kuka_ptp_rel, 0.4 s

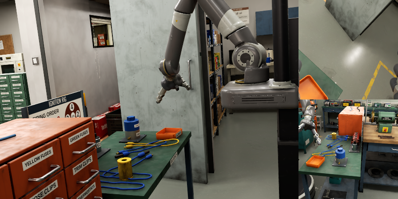R joints 10 27 -6 131 88 -50 48, 513 -320 244, 25 -78 -58, -74 -54 41, 152, tips 0 -92 176, 30 90 178, 0 90 178, -30 90 178. Torso joints 860. Base. Camera -44 1403 502, 37 -91 -16, -93 -36 -9

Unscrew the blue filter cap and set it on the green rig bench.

PTP_REL {A1 3.96, A2 -3.07, A3 1.79, A4 0.18, A5 -8.05, A6 10.26, A7 4.58}
GRIP(138.5)
SET_thumb({thumb_x 0.0, thumb_y 12.0, thumb_z 0.0})
SET_index({index_x 0.0, index_y -11.9, index_z 0.0})
SET_middle({middle_x 0.0, middle_y -11.9, middle_z 0.0})
SET_ring({ring_x 0.0, ring_y -11.9, ring_z 0.0})
